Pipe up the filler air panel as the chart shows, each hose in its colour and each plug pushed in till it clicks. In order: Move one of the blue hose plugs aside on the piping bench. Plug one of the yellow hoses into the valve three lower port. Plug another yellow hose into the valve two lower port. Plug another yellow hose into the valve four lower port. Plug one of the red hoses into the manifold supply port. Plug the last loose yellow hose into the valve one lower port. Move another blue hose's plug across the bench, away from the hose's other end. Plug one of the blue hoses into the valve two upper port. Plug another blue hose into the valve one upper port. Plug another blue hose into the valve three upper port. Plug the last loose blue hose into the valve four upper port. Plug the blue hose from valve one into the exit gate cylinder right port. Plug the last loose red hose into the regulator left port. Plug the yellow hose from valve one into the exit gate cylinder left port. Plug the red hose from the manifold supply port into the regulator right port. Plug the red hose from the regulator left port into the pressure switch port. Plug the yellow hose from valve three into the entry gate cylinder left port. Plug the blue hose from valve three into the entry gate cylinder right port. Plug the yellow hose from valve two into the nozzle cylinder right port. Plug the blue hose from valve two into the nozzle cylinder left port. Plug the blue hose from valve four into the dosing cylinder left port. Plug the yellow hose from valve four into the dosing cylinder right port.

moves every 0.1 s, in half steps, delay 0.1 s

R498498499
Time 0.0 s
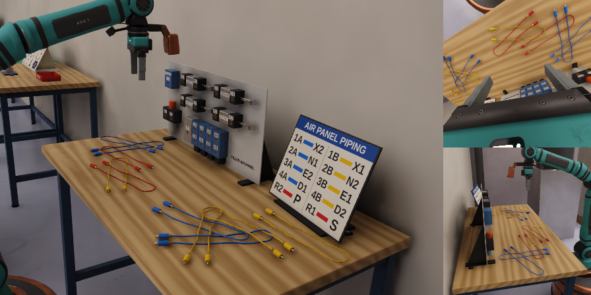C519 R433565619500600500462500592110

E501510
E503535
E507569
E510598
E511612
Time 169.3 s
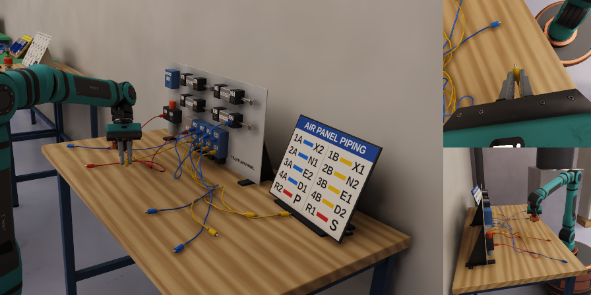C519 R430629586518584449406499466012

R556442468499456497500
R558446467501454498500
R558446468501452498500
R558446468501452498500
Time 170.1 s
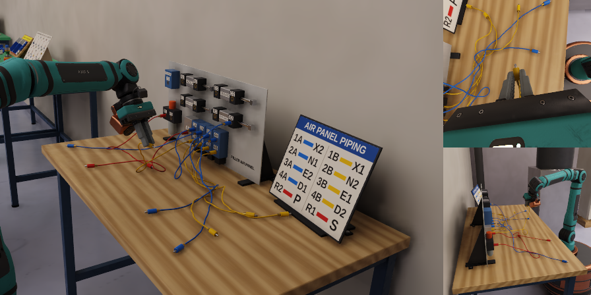C519 R451608575543584468441500420012

R557446474501452497500
R558448490502450499500
R556454515500446500500
R551464551502448499500
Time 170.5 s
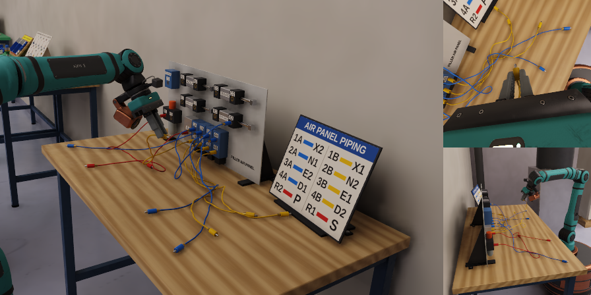C519 R462599570551584483468500405012

R540474581501452498500
R531484602502456498500
R526488612500456498500
R527488614500456500500
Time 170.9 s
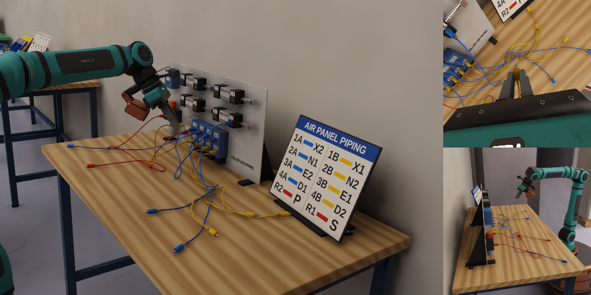C519 R470594581554584498496500400012

R525488616502458500500
R527490615502458500500
R526488614502458498500
R526490611502458499500
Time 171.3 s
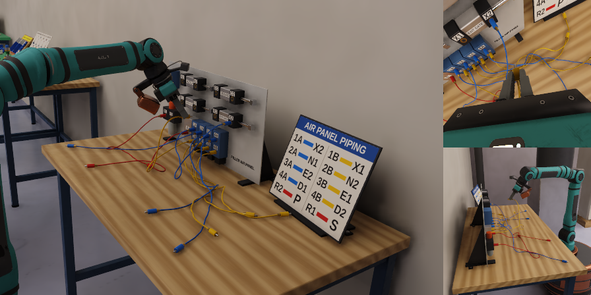C519 R475592605552584514527500404012

R525490609502460501500
R526500596502464501500
R532514583502472501500
R535538562503482499500
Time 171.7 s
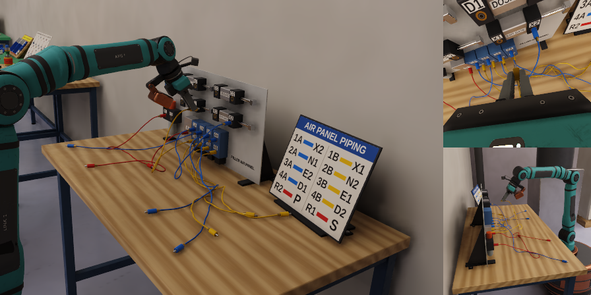C519 R480591623548584526548500412012

R539556546
R537558530
R528546519
R516526509
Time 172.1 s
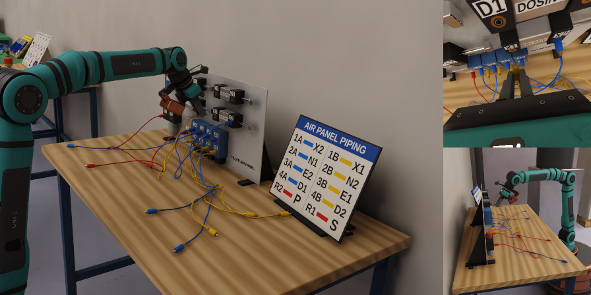C519 R488600635545584531557500418012

R504510501
hold
hold
hold
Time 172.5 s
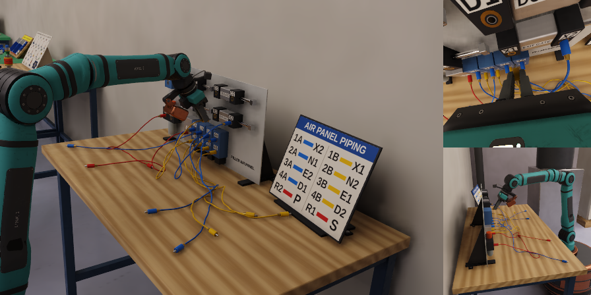C519 R490604637545584531557500418012

R503490502
R508484506
R512482508
R512488508
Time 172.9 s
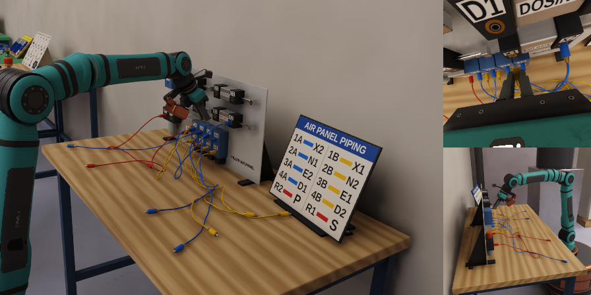C519 R491602638545584531557500418012

R510492507
R508494503
R508496503501500498500
R508496503
